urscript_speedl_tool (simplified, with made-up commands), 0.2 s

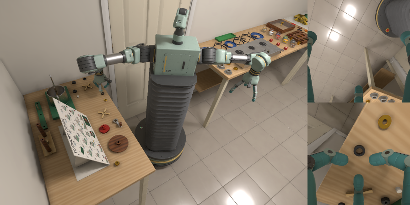R -326 1059 1094, 0 100 0, -83 0 -55, 38, tips 0 -27 132, 23 13 132, -24 13 132. L 642 827 898, 0 100 -1, -100 0 -3, 142, tips 0 82 147, 71 -41 147, -71 -41 147. Base. Camera 1113, 5 73 68, 100 -7 0

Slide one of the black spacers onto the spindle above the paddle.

right: speedl(in_tool([0.003, 0.001, 0.085, 0.00, 0.00, 0.00]), a=5)
right: rq_move(187)
right: set_thumb([0.000, 0.000, 0.000])
right: set_index([0.000, 0.000, 0.000])
right: set_middle([0.000, 0.000, 0.000])
left: speedl(in_tool([0.000, 0.000, 0.000, 0.00, 0.00, 0.00]), a=5)
left: rq_move(0)
left: set_thumb([0.000, 0.000, 0.000])
left: set_index([0.000, 0.000, 0.000])
left: set_middle([0.000, 0.000, 0.000])
set_base([0.000, 0.000, 0.00])
